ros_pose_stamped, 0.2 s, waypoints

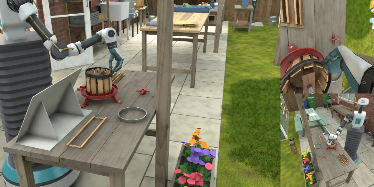R 427 -432 942, -51 -21 -83, 86 -8 -51, 0, tips 15 39 124, 20 53 125, 5 53 125, -13 49 122, -28 51 109. Base. Camera -335 -1924 1509, 50 77 -40, 84 -55 -1
pose: {position: {x: 0.4269, y: -0.4316, z: 0.9423}, orientation: {x: -0.685, y: -0.669, z: 0.270, w: 0.107}}
gripper: {position: 0.0000}
thumb: {thumb_x: 0.0149, thumb_y: 0.0385, thumb_z: 0.1240}
index: {index_x: 0.0201, index_y: 0.0530, index_z: 0.1248}
middle: {middle_x: 0.0050, middle_y: 0.0526, middle_z: 0.1248}
ring: {ring_x: -0.0127, ring_y: 0.0485, ring_z: 0.1217}
little: {little_x: -0.0276, little_y: 0.0508, little_z: 0.1094}
base: {forward: 0.0000, left: 0.0000, turn_left: 0.000}

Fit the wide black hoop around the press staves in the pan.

pose: {position: {x: 0.4322, y: -0.4311, z: 0.9291}, orientation: {x: -0.673, y: -0.665, z: 0.294, w: 0.136}}
thumb: {thumb_x: 0.0179, thumb_y: 0.0674, thumb_z: 0.1100}
index: {index_x: 0.0197, index_y: 0.0380, index_z: 0.1182}
middle: {middle_x: 0.0053, middle_y: 0.0437, middle_z: 0.1202}
ring: {ring_x: -0.0126, ring_y: 0.0503, ring_z: 0.1215}
little: {little_x: -0.0275, little_y: 0.0508, little_z: 0.1094}
base: {forward: 0.0004, left: 0.0001, turn_left: 0.000}
